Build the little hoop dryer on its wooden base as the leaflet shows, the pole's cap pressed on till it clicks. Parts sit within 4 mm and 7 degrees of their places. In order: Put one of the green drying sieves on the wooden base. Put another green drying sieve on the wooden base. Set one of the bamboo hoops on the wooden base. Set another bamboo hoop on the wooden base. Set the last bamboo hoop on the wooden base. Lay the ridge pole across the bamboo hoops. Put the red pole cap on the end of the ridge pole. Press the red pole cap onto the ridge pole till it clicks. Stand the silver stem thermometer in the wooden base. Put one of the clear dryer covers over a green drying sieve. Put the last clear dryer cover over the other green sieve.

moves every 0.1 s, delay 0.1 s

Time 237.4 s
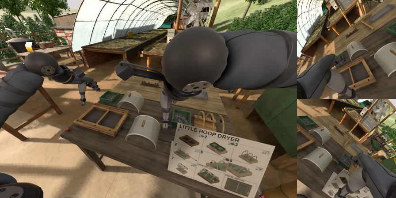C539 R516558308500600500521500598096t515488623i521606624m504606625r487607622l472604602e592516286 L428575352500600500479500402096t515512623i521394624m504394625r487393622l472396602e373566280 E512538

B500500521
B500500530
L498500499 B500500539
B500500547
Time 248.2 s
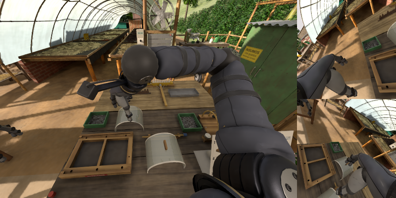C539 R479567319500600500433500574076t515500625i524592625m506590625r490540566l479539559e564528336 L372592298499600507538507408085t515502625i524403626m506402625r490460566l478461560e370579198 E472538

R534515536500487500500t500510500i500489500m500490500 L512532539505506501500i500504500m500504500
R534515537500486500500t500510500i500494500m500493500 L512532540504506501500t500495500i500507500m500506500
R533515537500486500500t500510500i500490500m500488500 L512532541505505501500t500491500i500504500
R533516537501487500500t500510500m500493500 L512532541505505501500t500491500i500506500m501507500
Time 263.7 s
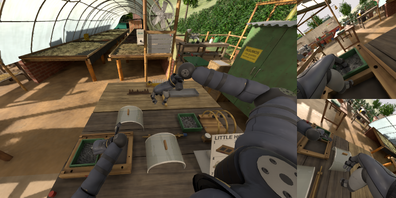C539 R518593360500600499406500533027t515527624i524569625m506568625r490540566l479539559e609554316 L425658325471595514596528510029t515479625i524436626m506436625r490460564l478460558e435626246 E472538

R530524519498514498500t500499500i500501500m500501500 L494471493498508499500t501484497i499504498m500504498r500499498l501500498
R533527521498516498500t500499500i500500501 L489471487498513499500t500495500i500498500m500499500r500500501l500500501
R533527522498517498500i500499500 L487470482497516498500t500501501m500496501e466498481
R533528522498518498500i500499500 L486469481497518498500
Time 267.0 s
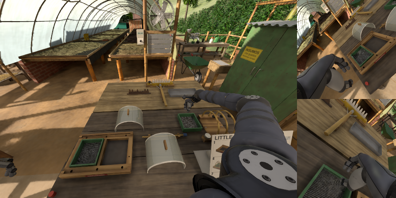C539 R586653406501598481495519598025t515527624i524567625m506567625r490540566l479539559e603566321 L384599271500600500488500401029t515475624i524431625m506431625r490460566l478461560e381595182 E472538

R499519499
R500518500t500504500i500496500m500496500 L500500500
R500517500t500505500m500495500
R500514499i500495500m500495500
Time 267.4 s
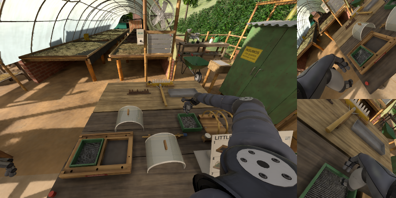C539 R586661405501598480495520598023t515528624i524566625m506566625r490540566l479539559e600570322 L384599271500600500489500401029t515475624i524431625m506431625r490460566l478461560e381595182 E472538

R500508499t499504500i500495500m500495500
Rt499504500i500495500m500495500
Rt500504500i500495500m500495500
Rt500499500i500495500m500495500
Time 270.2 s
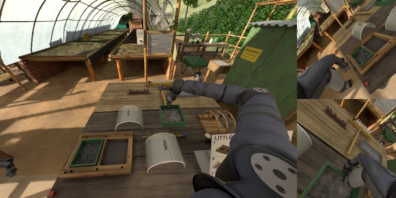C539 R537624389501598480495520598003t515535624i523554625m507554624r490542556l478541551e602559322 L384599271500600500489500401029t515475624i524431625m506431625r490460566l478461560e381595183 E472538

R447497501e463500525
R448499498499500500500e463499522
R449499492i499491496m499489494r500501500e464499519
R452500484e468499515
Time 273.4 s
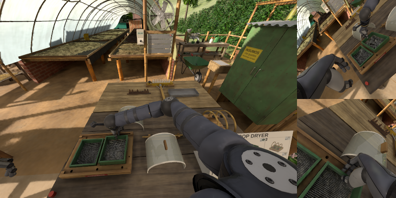C539 R446656345499597475490525596003t515535624i524554625m504553624r490543556l478541551e528580336 L384599271500600500489500401029t515475624i524431625m506431625r490460566l478461560e381596183 E472538

R500515500e496505497
R500510500e497501499
R500502500t501524490i497491496
hold
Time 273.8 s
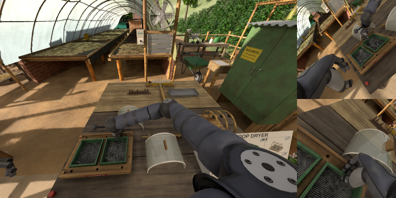C539 R446660345499597476490524597003t514535624i524553625m504553624r490543556l478541551e526581335 L384599271500600500489500401029t515475624i524431625m506431625r490460566l478461560e381596183 E472538

hold
R501501500500499500500t501518493i499493497m501491495
Rt500506498i500498499m501497498
Rt500499500i500501500m500501500
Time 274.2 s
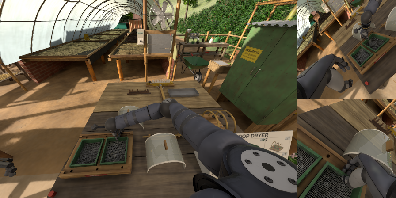C539 R446660345499597476489523597004t514534624i524553625m504553624r490543556l478541551e527581335 L384599271500600500489500401029t515475624i524431625m506431625r490460566l478461560e381596183 E472538

Rt500499500i500503501m499503501
Rt500498500i500504501m499504501
Rt500497499i500506500m499504500
Rt501495499i501511500m500509500r500498503l500499503
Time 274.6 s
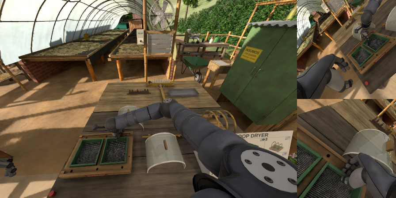C539 R446660345499597476489524597009t514531624i523555625m504555624r490543556l478541551e527581336 L384599271500600500489500401029t515475624i524431625m506431625r490460566l478461560e381596183 E472538

Rt501498500i501512501m501511501r500497504
Ri501511501m502512502r500498506l501498506
Ri500510502m502512503l501499503
R500501504m504512503
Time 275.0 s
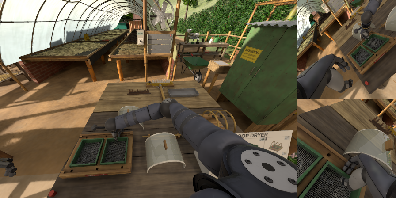C539 R446660345499597476489524597018t515529624i524564624m505560623r490540562l478539556e526581336 L384599271500600500489500401029t515475624i524431625m506431625r490460566l478461560e381596184 E472538

R500492503m503512503r500500502l500500502
R501480502500501500500t500499500i501506502m503513503r500500502l500500503
R506469502500503500500i500499500r500500502l500500502
R513463501501506500500i500497500m499497500r500500502l500500502
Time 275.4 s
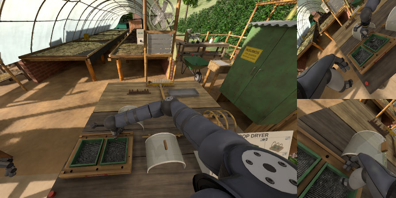C539 R447654344499597476490523597028t515529624i524571626m508572626r490540564l478539558e528579336 L384599271500600500489500401029t515475624i524431625m506431625r490460566l478461560e381596183 E472538

R524463502501510500500t500499500i500496499m498494499e519480509
R533468504501513499500m498494499
R543478507501514498500l501500500
R551488509501513498500
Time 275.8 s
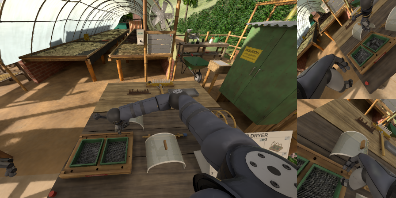C539 R458640346495598479506521598024t515528624i524566625m506567625r490540566l478539560e536572340 L384599271500600500489500401029t515475624i524431625m506431625r490460566l478461560e381596183 E472538

R554492510501513498500e543492503
R555493509501514498500e541492500
R554494508501514498500e542492498
R554494508501514498500
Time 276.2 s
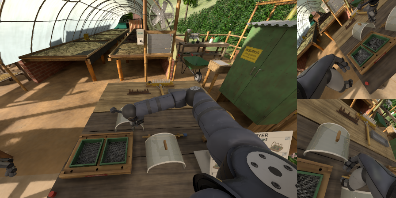C539 R482636350494598482527519594024t515528624i524566625m506566625r490540566l479539559e555569341 L384599271500600500489500401029t515475624i524431625m506431625r490460566l478461560e381596183 E472538

R554493509501513497500
R554492510501513497500
R554493509501514498500
R554494509501514498500e540490485
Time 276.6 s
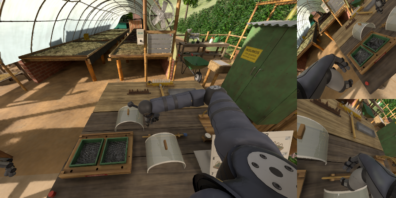C539 R505633354493599485546516587024t515528624i524566625m506566625r490540566l479539559e574565338 L384598271500600500489500401029t515475624i524431625m506431625r490460566l478461560e381596183 E472538

R554494509501513498500
R553493509501513498500
R553493508501514497500
R554493508501514497500
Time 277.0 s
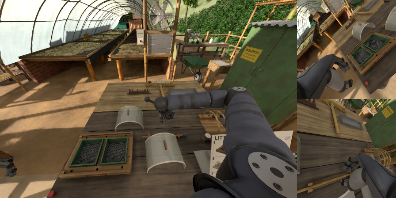C539 R529630358493599488564513576024t515528624i524566625m506566625r490540566l479539559e592562330 L384599271500600500489500401029t515475624i524431625m506431625r490460566l478461560e381596183 E472538

R554494509502514498500
R554494509502513498500
R554493509501513498500
R553493509501514498500
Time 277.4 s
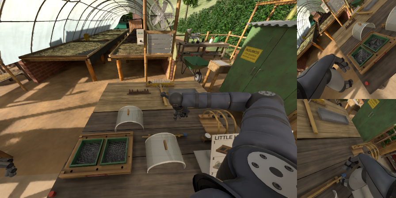C539 R553627362494599492578510562024t515528624i524566625m506566625r490540566l479539559e606560319 L384599271500600500489500401029t515475624i524431625m506431625r490460566l478461560e381596183 E472538

R553493509501514498500
R553493509502514498500
R554493509502514497500
R554493509501513497500
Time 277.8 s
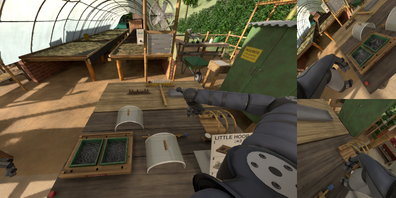C539 R577624366495600495590507544024t515528624i524566625m506566625r490540566l479539559e616557307 L384599271500600500489500401029t515475624i524431625m506431625r490460566l478461560e381596183 E472538

R553493509501513498500
R553493509502514498500
R554493509502514498500
R553493509501513498500
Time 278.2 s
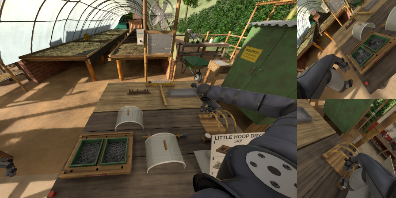C539 R600621370497600498597503524024t515528624i524566625m506566625r490540566l479539559e620556300 L384599271500600500489500401029t515475624i524431625m506431625r490460566l478461560e381596183 E472538

R551494509501513498500
R546496508502512498500
R530504505501508498500
R513511502
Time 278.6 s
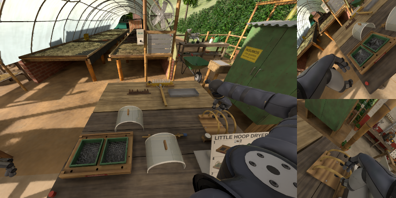C539 R621619373499600500600501506024t515528624i524566625m506566625r490540566l479539559e622555297 L384599271500600500489500401029t515475624i524431625m506431625r490460566l478461560e381596183 E472538

R502509501
R500503500
hold
hold
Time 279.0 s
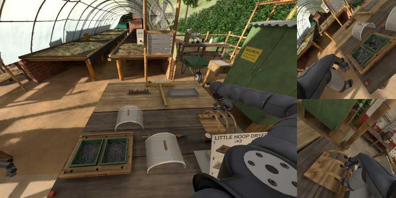C539 R623622374500600499600500505024t515528624i524566625m506566625r490540566l479539559e622555298 L384599271500600500489500401029t515475624i524431625m506431625r490460566l478461560e381596183 E472538

R499508499
R499516498
R499519499
R499518499501500499500
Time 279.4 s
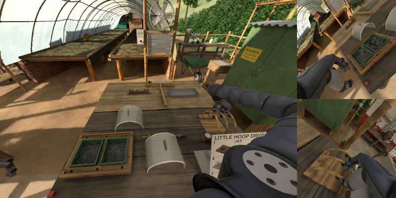C539 R623627373500600499600500505024t515528624i524566625m506566625r490540566l479539559e621555298 L384599271500600500489500401029t515475624i524431625m506431625r490460566l478461560e381596183 E472538

R499517499
R499514500t500503500i500497500m500496500
R500507500t500504500i500496500m500495500
Rt500504500i500496500m500495500
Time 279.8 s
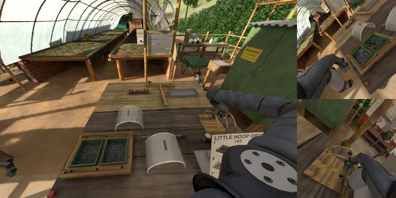C539 R622634373501600500600499505021t515529624i524565625m506564625r490540566l479539559e620556300 L384599271500600500489500401029t515475624i524431625m506431625r490460566l478461560e381596183 E472538

Rt500504500i500496500m500495500
R500500500t500504500i500496500m500495500
Rt500504500i500495500m500495500
Rt500504500i500495500m500495500
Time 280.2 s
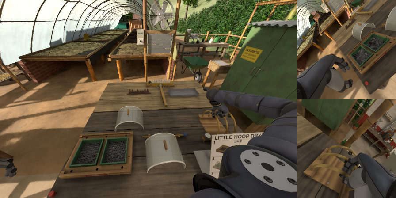C539 R623634373501600500600499505010t515534624i524560625m506558626r490540566l479539559e620556300 L384599271500600500489500401029t515475624i524431625m506431625r490460566l478461560e381596183 E472538

Rt500499500i500495500m500500499
Rt500502500i500499500m500498499
Rt501508498i499498499m500496498r500500499l500500499
Rt501514496i499497498m500494498r500500497l500500497
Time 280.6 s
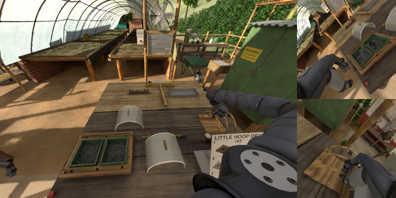C539 R623634373501600500600499505009t515533625i524556626m506557625r490540566l479539559e620556300 L384599271500600500489500401029t515475624i524431625m506431625r490460566l478461560e381596183 E472538

R500498500t502516494i499494497m499492496
R500488500r500500497l501500497
R500477500i498493498m499491496r500500497
R499470499500498500500m500492497r500500497l501501498
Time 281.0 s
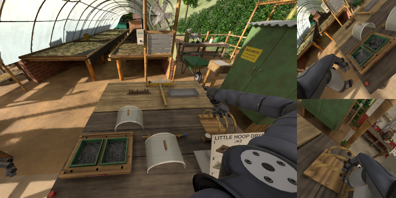C539 R623630373501600500600499505006t515535624i524556625m506556625r490540562l479539556e620556299 L384599271500600500489500401029t515475624i524431625m506431625r490460566l478461560e381596183 E472538

R496467498500496500500r500500497l500500498
R490462498500493500500
R483458497500488500500t500514495r500501497l500500498
R477456495500484500500
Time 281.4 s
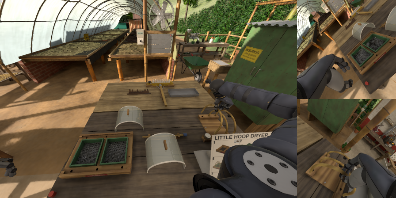C539 R619615373501600500599499514006t516536624i523557626m507556626r491540559l479540554e623554295 L384599271500600500489500401029t515475624i524431625m506431625r490460566l478461560e381596183 E472538

R472458494500482500500
R466466495500481500500t500514496r499501499l500501499
R460476496500481500500
R453487496500482500500
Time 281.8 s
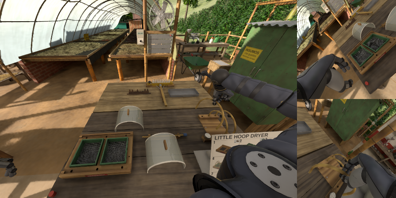C539 R606598371501600501592498540006t515536624i523557625m507556626r490541557l479540552e625552291 L384599271500600500489500401029t515475624i524431625m506431625r490460566l478461560e381596183 E472538

R448495497500482500500m499492496r500501499l500501499
R445499497500481500500
R444500497500481500500
R445500496500481500500
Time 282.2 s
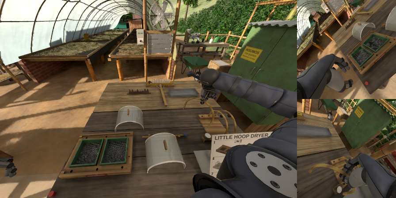C539 R583596369502600502577498564006t515536624i523557625m507556626r490542556l478542551e623553295 L384599271500600500489500401029t515475624i524431625m506431625r490460566l478461560e381596183 E472538

R445500496500481501500
R445500497500481501500
R445501497500481500500
R444500496500481500500e479503529
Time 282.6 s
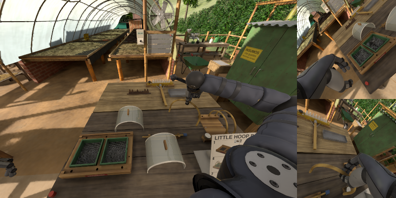C539 R559596368501600502555498583006t515536624i523557625m507556626r490542556l478542551e617555305 L384599271500600500489500401029t515475624i524431625m506431625r490460566l478461560e381596183 E472538

R444500496500481500500e477501529
R445500496500482500500e474501529
R445500496500482500500
R445499496500481501500
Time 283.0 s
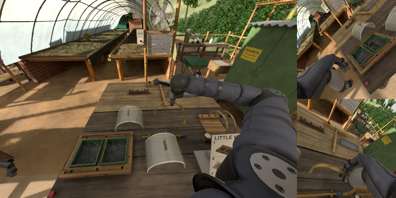C539 R535596366501600503530497595006t515536624i523557625m507556626r490542556l478542551e606557318 L384599271500600500489500401029t515475624i524431625m506431625r490460566l478461560e381596183 E472538

R445500495500481501500
R446500492500481500500
R446500491500481500500e468501521
R447499489500481501500e468500518
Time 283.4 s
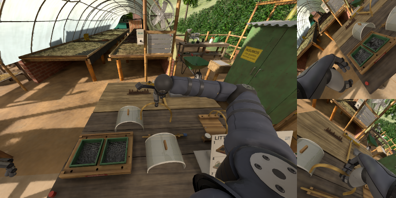C539 R510596363500600502501498600006t515536624i523557625m507556626r490542556l478542551e592559329 L384599271500600500489500401029t515475624i524431625m506431625r490460566l478461560e381596183 E472538

R447499487500481501500e465500517
R448500484500481500500 Le500501500
R449500483501481500500
R448499481501482501500
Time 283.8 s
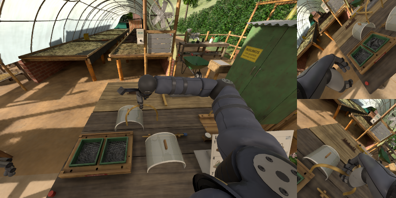C539 R487596357500600503472497596006t515536624i523557625m507556625r490542556l478542551e577558337 L384598271500600500489500401029t515475624i524431625m506431625r490460566l478461560e381596183 E472538

R449501479500482501500
R449499480500481501500
R449500480500481501500
R449500479500481501500
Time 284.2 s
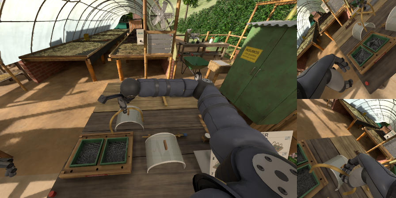C539 R464596349499600503447497584006t515536624i523557625m507556625r490542556l478542551e560559342 L384599271500600500489500401029t515475624i524431625m506431625r490460566l478461560e381596183 E472538

R450500479500481501500
R450499479500481501500e461499499
R449499479500481501500e460498497
R449499479501482501500e460498495
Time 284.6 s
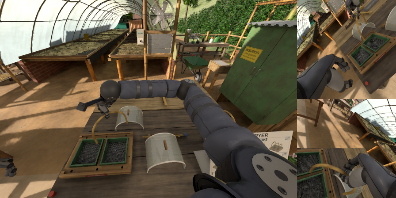C539 R442596340498600502425497566006t515536624i523557625m507556625r490542556l478542551e542560342 L384599271500600500489500401029t515475624i524431625m506431625r490460566l478461560e381596183 E472538

R449500479500482501500
R449500480500481500500
R450500480500481501500
R451503480500481501500
